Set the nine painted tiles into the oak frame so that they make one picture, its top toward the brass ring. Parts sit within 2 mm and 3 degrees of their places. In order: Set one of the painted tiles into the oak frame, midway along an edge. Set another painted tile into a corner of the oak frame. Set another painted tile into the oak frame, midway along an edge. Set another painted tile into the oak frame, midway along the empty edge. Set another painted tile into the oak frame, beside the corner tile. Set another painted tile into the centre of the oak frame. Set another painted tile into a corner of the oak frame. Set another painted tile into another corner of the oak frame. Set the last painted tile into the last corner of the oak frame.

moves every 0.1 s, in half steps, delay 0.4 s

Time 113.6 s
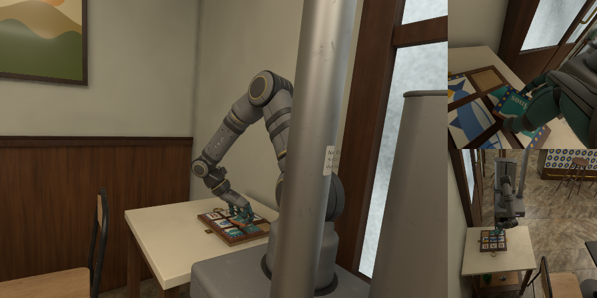C509 R524589445523593530580500440034t513507604i513570605m506537553e528490406

R549520527502524500500
R534518518500518500500
R522516514500512500500
R511512509
hold
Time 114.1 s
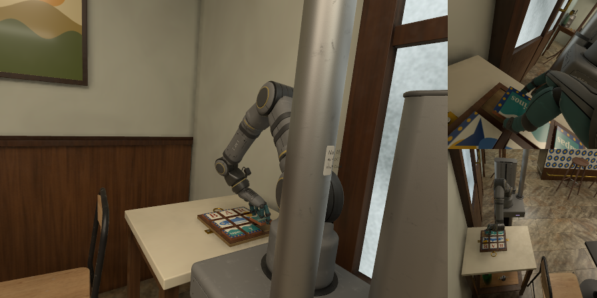C509 R540591454530592523560500420034t513507604i513570605m506537553e534494412

hold
R500498500
hold
hold
R502502498
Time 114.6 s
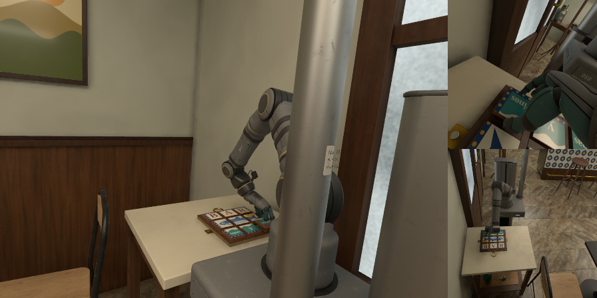C509 R544594456532592521554500416034t513507604i513570605m506537553e536498416

R502506498
R502508498
R500510500
R500510500
R500510500
R500508500
hold
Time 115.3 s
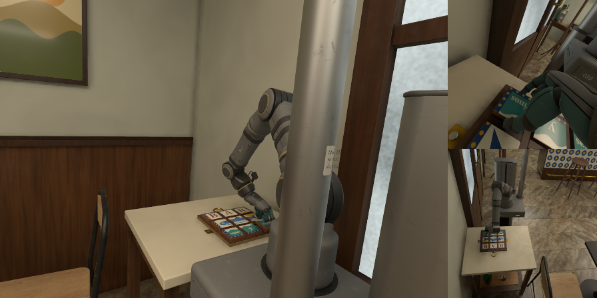C509 R545595455532592521554500416034t513507604i513570605m506537553e536498416

hold
R500502500t500509500i500492500
Rt500503500i500497500
Rt500499500i500501500
R500500500t500499500i500501500
R500492500t500498500i500502500
R500482500t500498500i500503500
R500470500t500498500
R500464498i500502500m500499503
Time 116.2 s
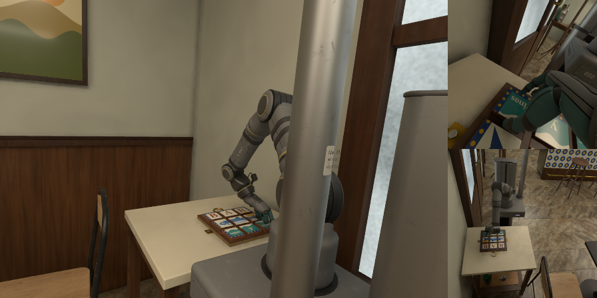C509 R544597455532592521554500416036t513506604i513571605m506537553e535499417

R491466493500494500500m500500505
R480472486498486500500m500500505
R465474476498476500500m500500505
R456472469500468500500t500501500m500500505
R445468462500462500500
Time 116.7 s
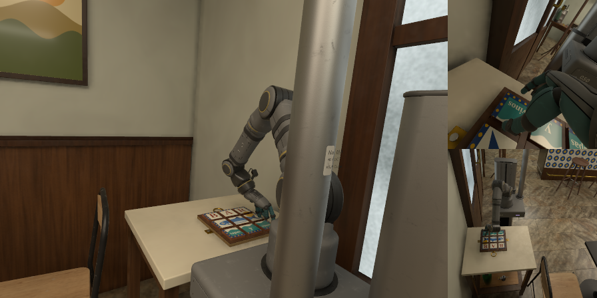C509 R544592455532592521554500416039t513504604i513574605m506537554e536496415

R439466459500456500500
R434466455500454500500
R434468453500454500500
R434472453500454500500
R434474455498454500500
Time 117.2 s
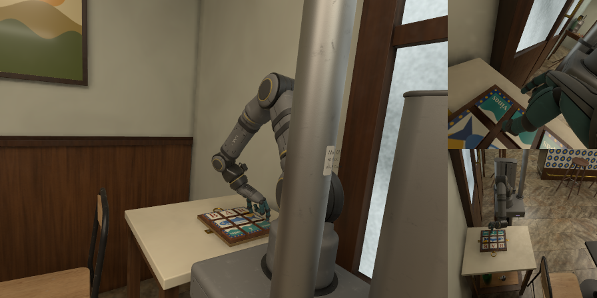C509 R535586449527593527571500429039t513504604i513574605m506537562e534490408

R441480461498458500500
R448484466500462500500
R459490473500470500500
R467492478500476500500
R478496486500486500500
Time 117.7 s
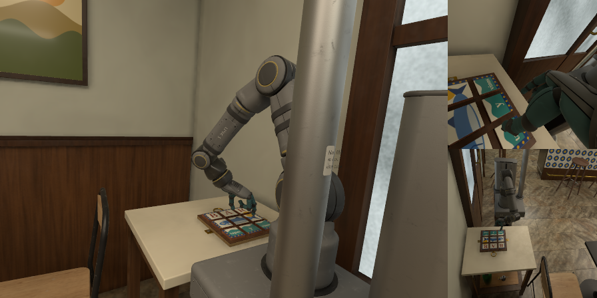C509 R520579439516592535591500459039t513504604i513574605m506537562e531483396

R487498491500490500500
hold
hold
hold
hold
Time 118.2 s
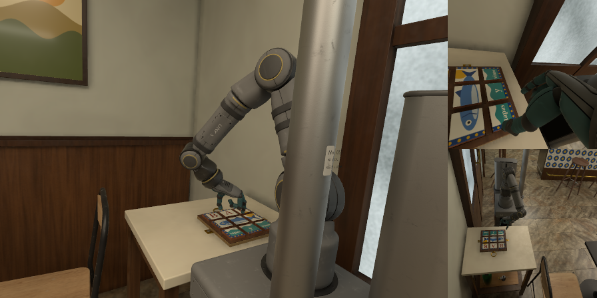C509 R512577434509592537597500477039t513504604i513574605m506537562e529480391

hold
hold
hold
hold
hold
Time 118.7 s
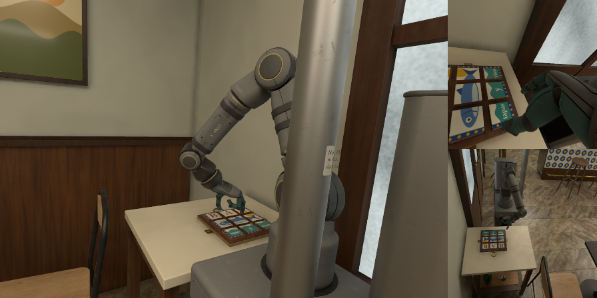C509 R512577434508592537598500479039t513504604i513574605m506537562e529480390

hold
hold
hold
hold
hold
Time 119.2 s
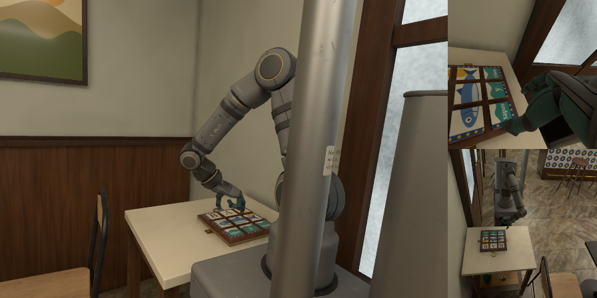C509 R512577434508592537598500479039t513504604i513574605m506537562e529480390

done
